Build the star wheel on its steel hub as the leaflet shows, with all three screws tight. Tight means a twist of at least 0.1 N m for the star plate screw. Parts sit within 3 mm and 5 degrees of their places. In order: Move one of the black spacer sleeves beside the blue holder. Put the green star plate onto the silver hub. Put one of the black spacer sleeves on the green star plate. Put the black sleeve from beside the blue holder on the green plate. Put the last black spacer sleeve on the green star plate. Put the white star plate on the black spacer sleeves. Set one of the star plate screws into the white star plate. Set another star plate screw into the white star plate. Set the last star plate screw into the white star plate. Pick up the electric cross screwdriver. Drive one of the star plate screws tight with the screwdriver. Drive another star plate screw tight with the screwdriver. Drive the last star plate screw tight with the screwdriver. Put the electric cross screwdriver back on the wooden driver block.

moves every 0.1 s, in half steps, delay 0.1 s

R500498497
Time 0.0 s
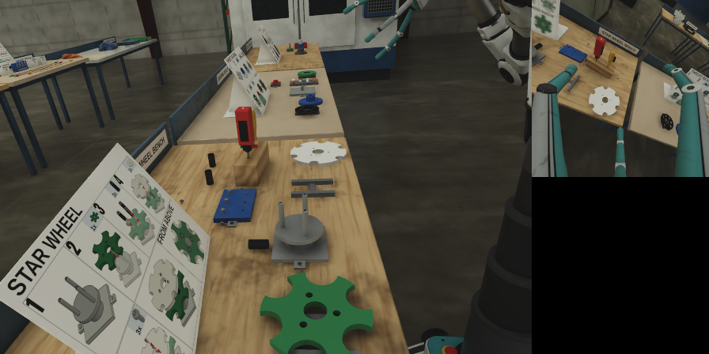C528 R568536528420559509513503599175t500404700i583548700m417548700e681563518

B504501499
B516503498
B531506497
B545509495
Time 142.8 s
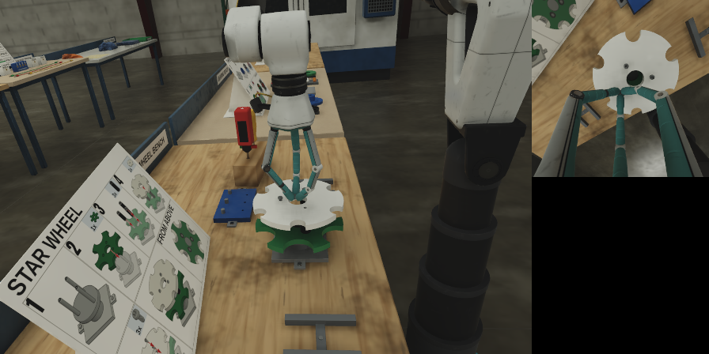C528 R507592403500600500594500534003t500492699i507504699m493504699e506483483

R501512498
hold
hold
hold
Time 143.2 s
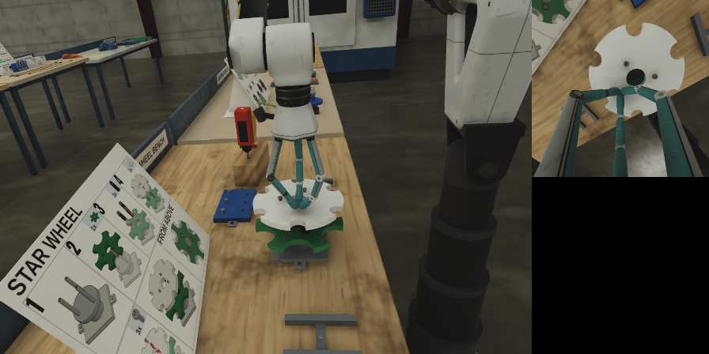C528 R508596403500600500594500535003t500492699i507504699m493504699e505485482

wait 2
R506500499
R507504500
R508506503m505494497
R508506503
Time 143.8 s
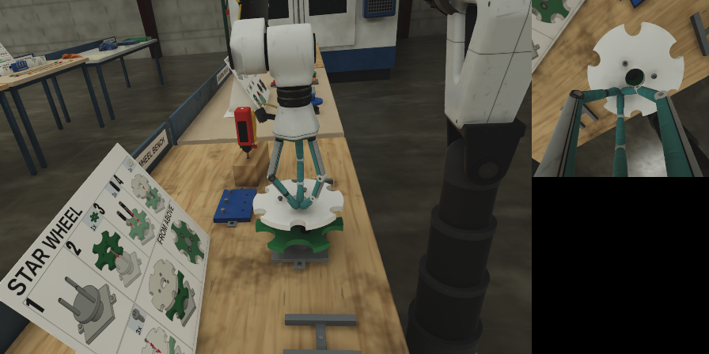C528 R508596403500600500594500535003t500492699i507504699m493504699e505485483

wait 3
Rt500505498i496496498m504496498
Rt500502499i499499499m501499499
Rt500499500i501500500m499500500
Rt500499500i501501500m499501500
Rt500498500i502501500m498501500
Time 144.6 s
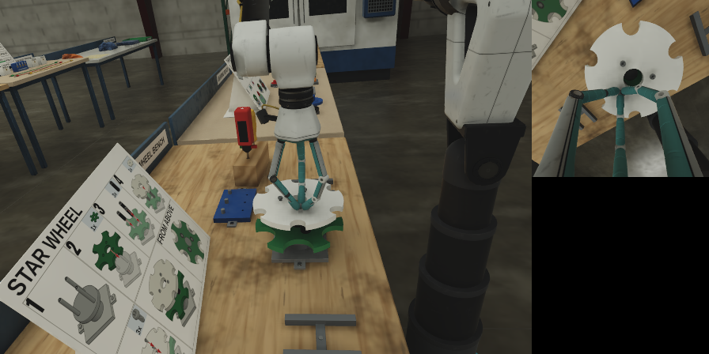C528 R509597404500600500594500535005t500491699i508504699m492504699e505486483

Rt500498500i502501500m498501500
Rt500494500i505503500m495503500
hold
Rt500496500
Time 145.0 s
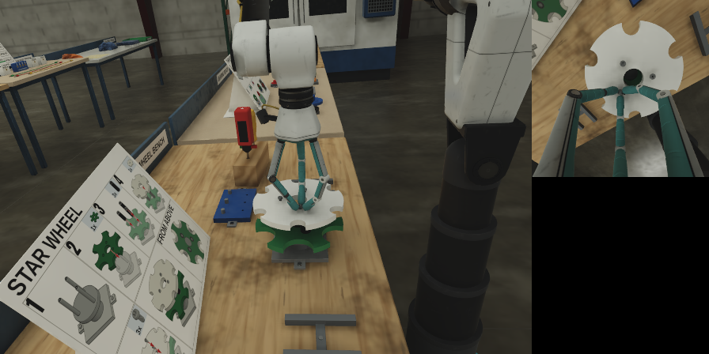C528 R509597404500600500594500535012t500487700i511506699m489506699e505486483

hold
Rm499500501
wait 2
R507498500
R513500502
R515500504
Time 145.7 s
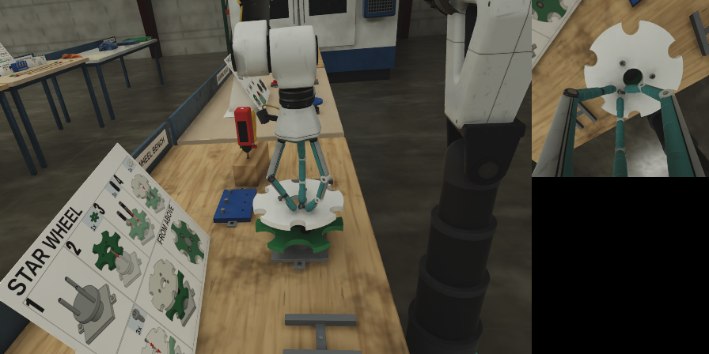C528 R509597404500600500594500535020t500484700i514508699m486508700e505486483

R512498501
R506496499
R504494498
R506494499
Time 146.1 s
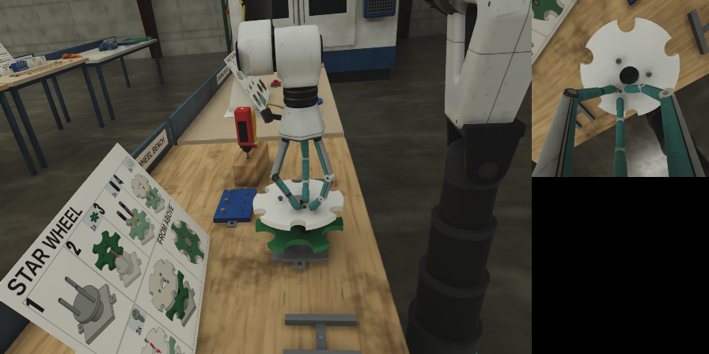C528 R511597404500600500594500535020t500484700i514508699m486508700e506485484

R506492499
R507492500
R506492499
R508494499
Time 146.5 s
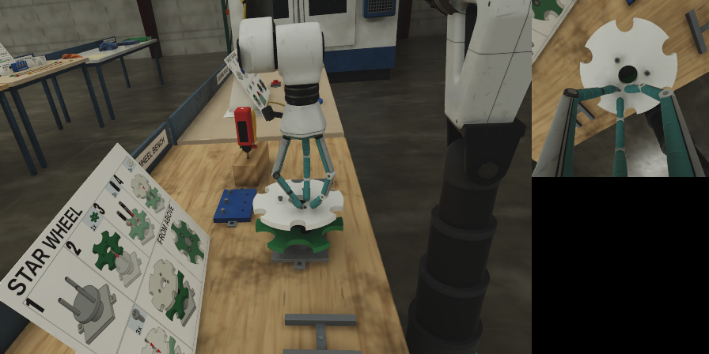C528 R512596405500600500594500535020t500484700i514508699m486508700e506485484

R508494499
R508496499
R506496499
R506498499
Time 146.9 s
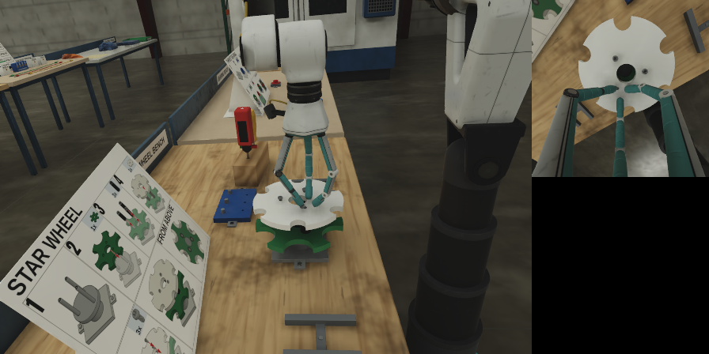C528 R513595405500600500594500535020t500484700i514508699m486508700e506484484

R506500499
R507502500
R507502500
R510500500
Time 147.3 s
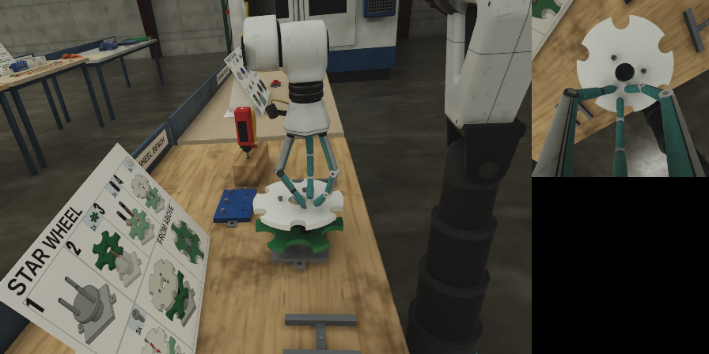C528 R513596405500600500594500535020t500484700i514508699m486508700e506484484

R510498500
R510498500
R507498500501500498500
R504492498t500501500
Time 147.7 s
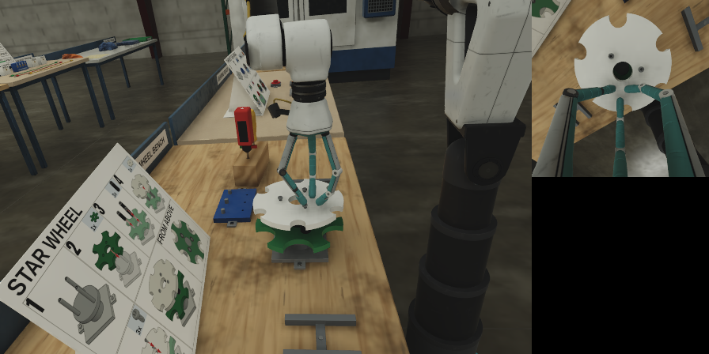C528 R515595406500600500594500534020t500483700i514508699m486508700e506484485

R498486496t500501500
R488482496
R478480496
R475484496
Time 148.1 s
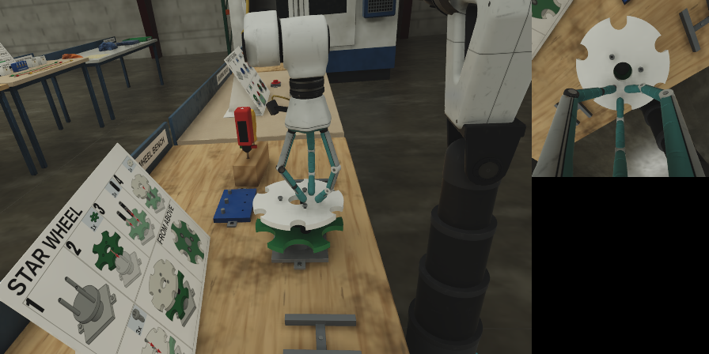C528 R514593406500600501594499534019t500484699i514508699m486508700e507483485

R475486496
R485492496
hold
R500498497
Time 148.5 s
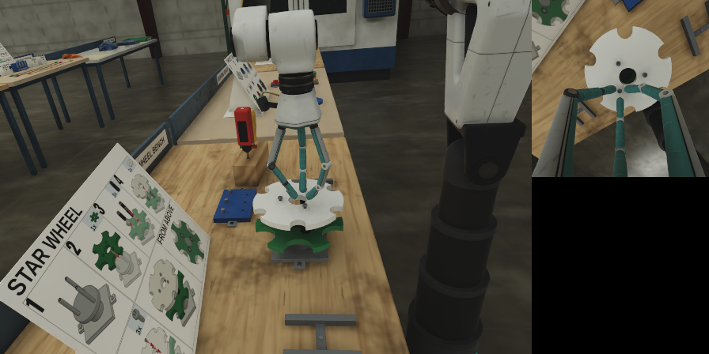C528 R510591406501600500594499535019t500484699i514508699m486508700e507483486

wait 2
R502484497t500494500i505503501m496503500
R502472497t500489500i510506501m491506500
R502472497t500485500i514508500m487508500
Rt500484500i515509500m485509500
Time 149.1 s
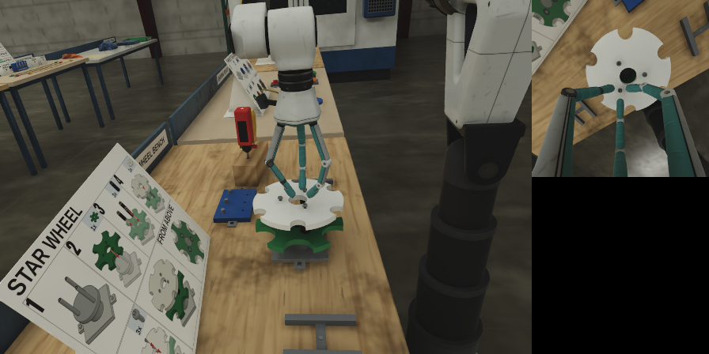C528 R509589405500600500594499534031t500478700i518511700m482511700e507482486

Rt500483500i515509500m485509500
Rt500485500i513507500m487507500
R501498498t500491500
Ri504502500
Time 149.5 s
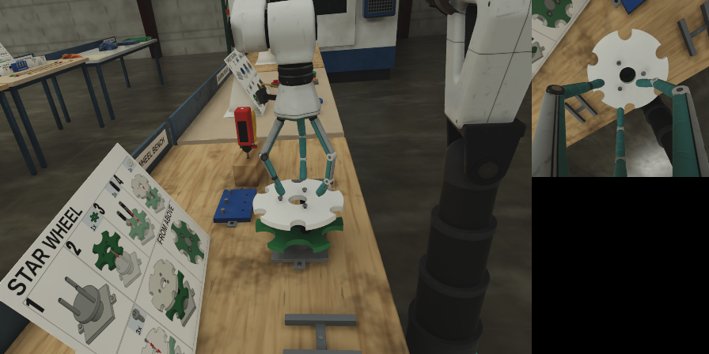C528 R509588405500600500594499534074t500456700i537522700m463522700e508481487

hold
B494505500
B484513500
B473523500
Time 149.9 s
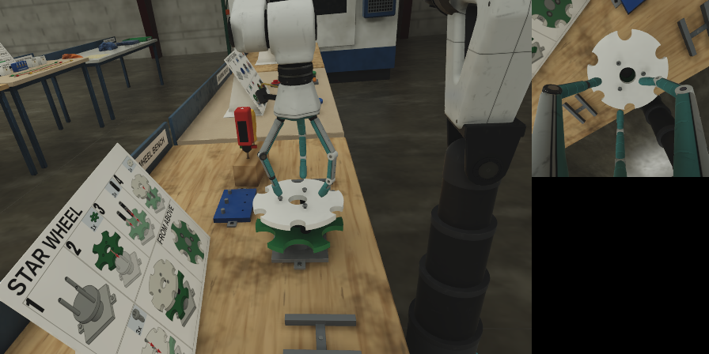C528 R510588405501600500594499534081t500453700i541523700m460523700e508481486

B464531501
B457537501
B453540500
B453540500
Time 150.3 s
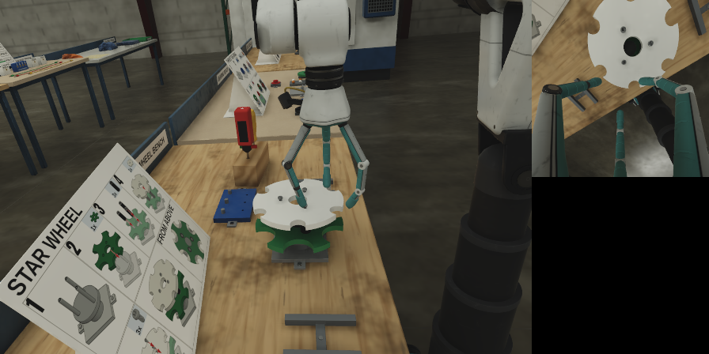C528 R522587391501600500594499535081t500453700i541523700m459523700e519481470

B455537500
B459533501
B467526500
B477519500
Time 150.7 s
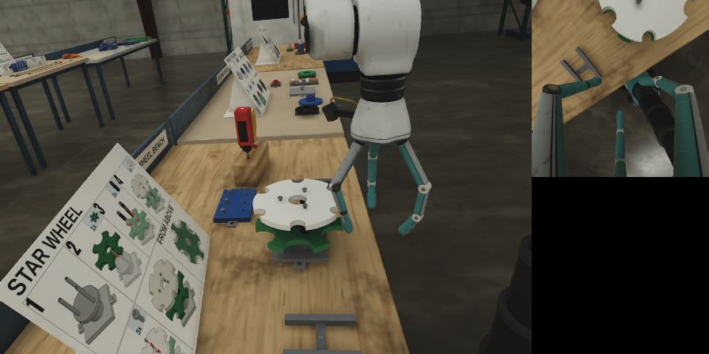C528 R538588370500600501594499535082t500453700i541523700m459523700e536481452

B488510500
hold
hold
hold
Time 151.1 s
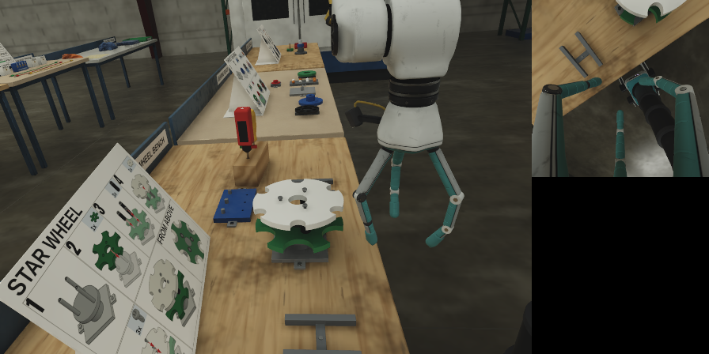C528 R544588364500600501594499535082t500453700i541523700m459523700e542481447

hold
hold
hold
hold
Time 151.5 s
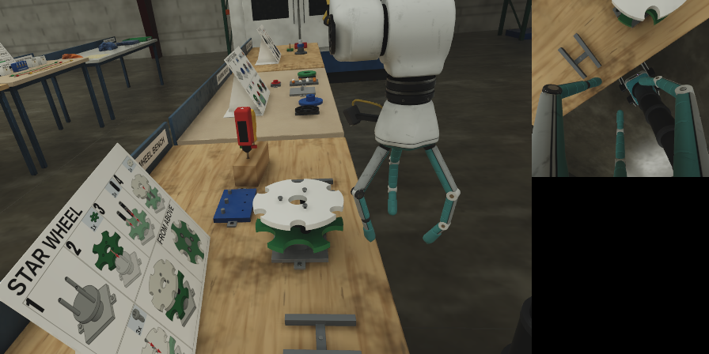C528 R544587366500600500594500535082t500453700i541523700m459523700e542481447

hold
hold
hold
hold
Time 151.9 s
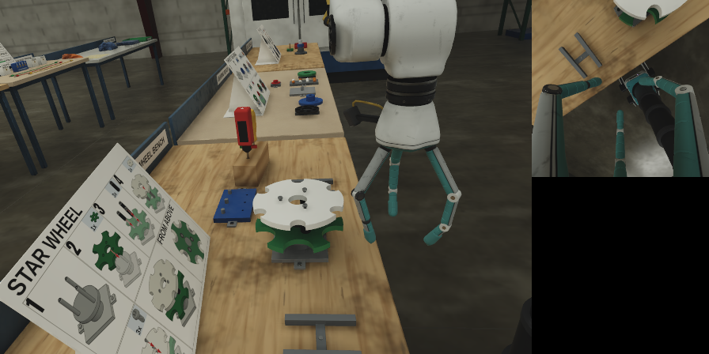C528 R544588365500600500594499535082t500453700i541523700m459523700e542481446

Re499524512
R502498497e496558525
Re495588529
Re497604530
Re499606527
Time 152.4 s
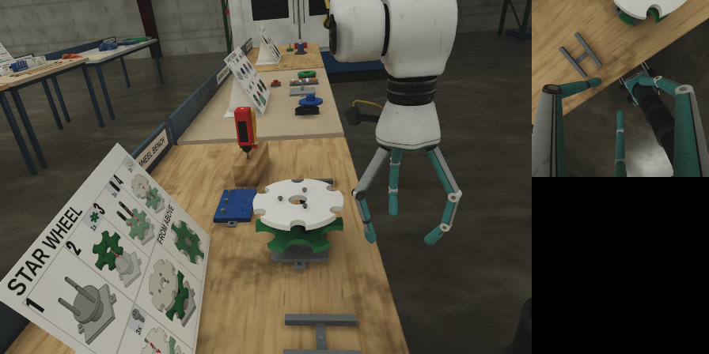C528 R544587365501600500594499535082t500453700i541523700m459523700e541488449

Re504610521
Re508610516
Re511610508
Re514606505
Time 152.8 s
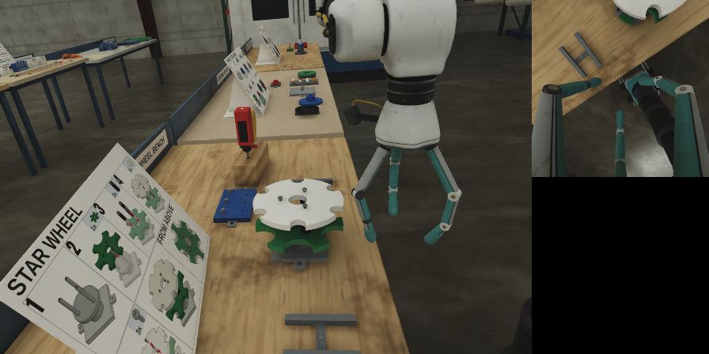C528 R544587365501600500594499535082t500453700i541523700m459523700e541507453

Re517604498
Re520602493
R502498497e524602488
R500484500499502502500e521574496
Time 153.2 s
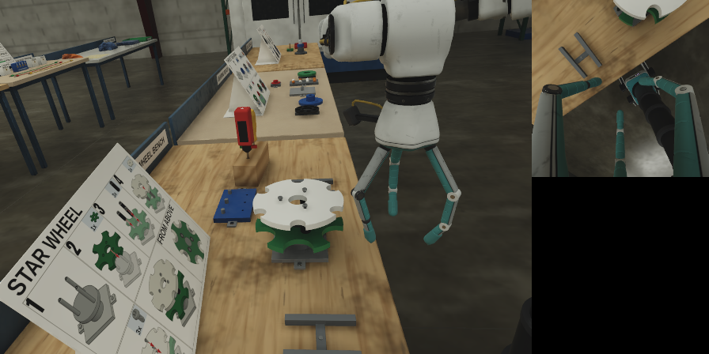C528 R544587365501600500594499535082t500453700i541523700m459523700e544526453

R496448509489510504500e517522523
R489418524477522507500e526490565
R483414545458536509500
R477430560442548506500
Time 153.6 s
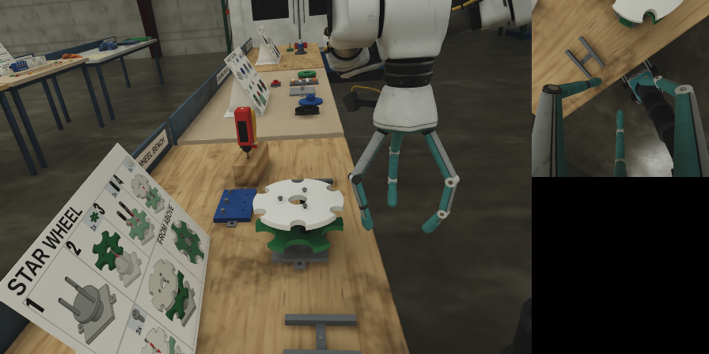C528 R542580366499600494596503530082t500453700i541523700m459523700e547533455

R475450569433554502500
R471462571428554498500
R471468568428552493500
R470470565426550489500
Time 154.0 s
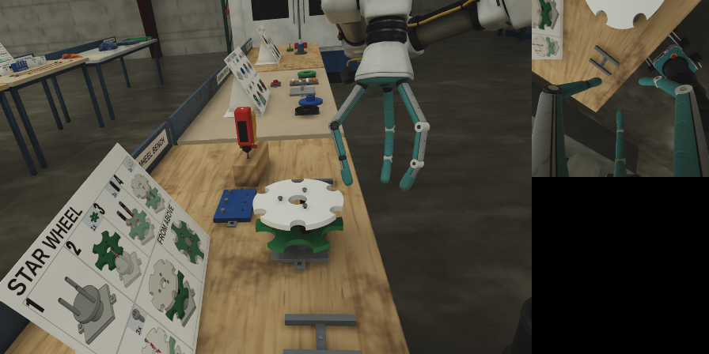C528 R537570376490591459599510496082t500453700i541523700m459523700e569538482

R469472567425548483500
R466474572426548479500
R461476584427548474500
R456478597432548471500
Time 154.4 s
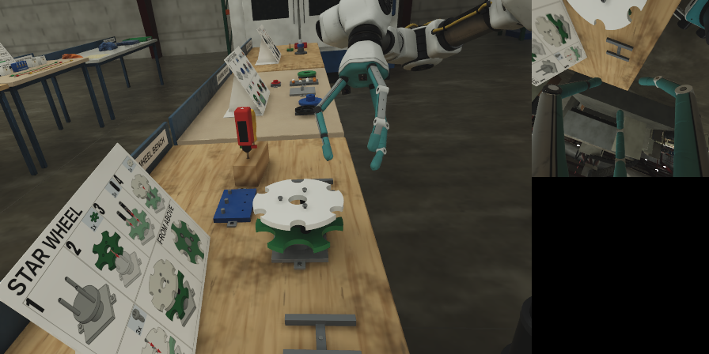C528 R531563386480566428594491466082t500453700i541523700m459523700e603543500

R453484618441552465500
R451492634457556465500
R455500642477560467500
R460506643498562473500
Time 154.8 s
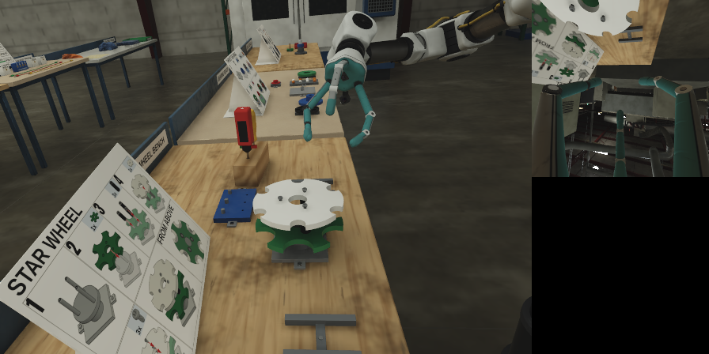C528 R522559406466543416575458448082t500453700i541523700m459523700e626539506

R464512641513564477500
R463516638519566482500
R464520636520568487500
R463522635516570495500
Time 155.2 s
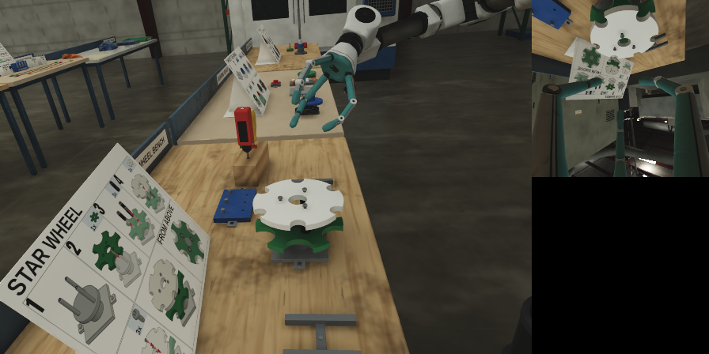C528 R514562433443551435543451424082t500453700i541523700m459523700e638514512

R463526638514572501500
R462528639510574510500
R462528642507574518500e482456494
R461528641502570524500e483504502
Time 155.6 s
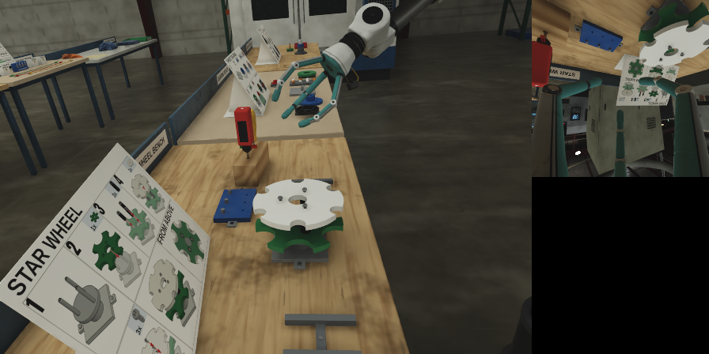C528 R506566460423556469506458410082t500453700i541523700m459523700e638487511

R460528638500568530500e493566510
R460528625499558532500e518630513
R463528598497544523500e544680505
R468524569498530513500e550694490
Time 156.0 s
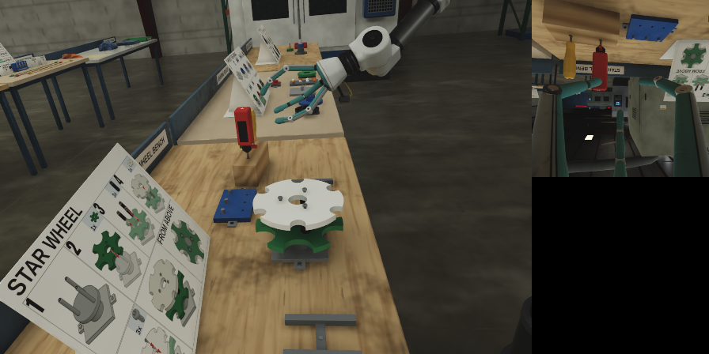C528 R498571487410543503477456413082t500453700i541523700m459523700e636494512

R477516533e534642485
R486506509e513574490
hold
hold
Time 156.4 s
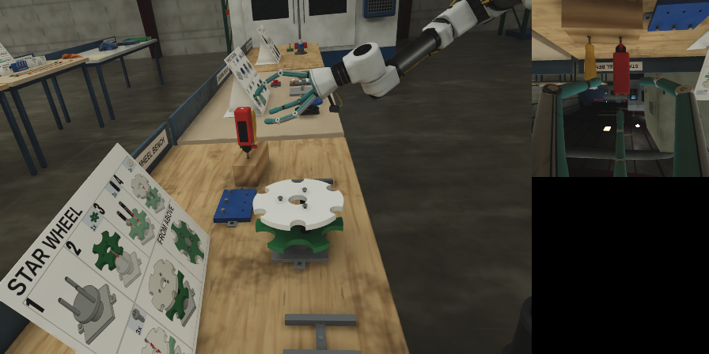C528 R494575497409538514468454417082t500453700i541523700m459523700e642519511

hold
hold
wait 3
R498496496
R496494495
